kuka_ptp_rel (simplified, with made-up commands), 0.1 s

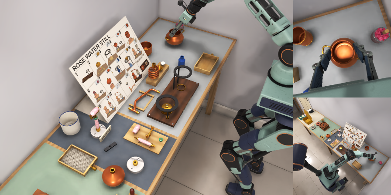R joints 19 55 -12 77 47 29 118, 703 -269 97, 49 0 -87, 0 -100 1, 75. Torso joints 342. Base. Camera 108 1176 1167, 33 -59 -74, -88 -48 -1

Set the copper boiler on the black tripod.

PTP_REL {A1 -0.76, A2 -2.69, A3 0.98, A4 3.85, A5 0.98, A6 -2.43, A7 -0.57}
GRIP(65.8)
